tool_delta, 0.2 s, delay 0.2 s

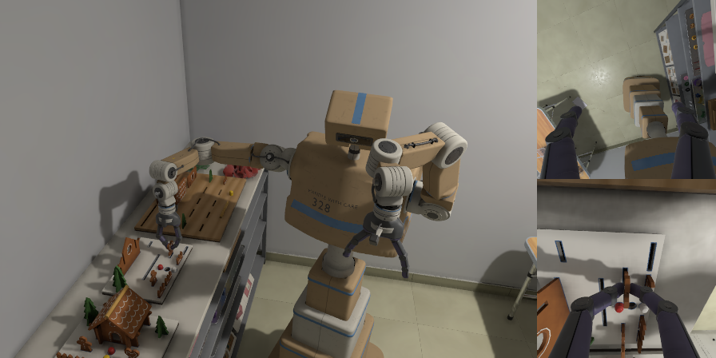R -343 1033 1211, 1 99 -14, 98 -4 -19, 1, tips 0 -9 146, 0 9 147. L 286 694 769, 0 100 0, -88 0 47, 126, tips 0 75 146, 0 -74 147. Base. Camera 1094, 2 51 86, 100 -3 0

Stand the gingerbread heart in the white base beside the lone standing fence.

R501498507500500500499t500511495i500483492 L500500500 B500500500
